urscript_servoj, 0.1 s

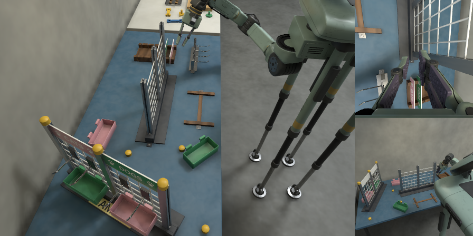R joints 73 86 -54 107 -83 98 -57, 710 -134 259, 38 25 -89, 92 -1 39, 20. Torso joints 586. Base. Camera 598 973 931, 8 -66 -75, -99 -12 0
servoj([1.2693, 1.5095, -0.9352, 1.8685, -1.4507, 1.7186, -0.9949])
rq_move(212)
set_torso([0.586])
set_base([0.000, 0.000, 0.0000])

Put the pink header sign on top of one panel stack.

servoj([1.2829, 1.5187, -0.9534, 1.8552, -1.4311, 1.7109, -1.0145])
set_base([0.000, 0.000, 0.0001])
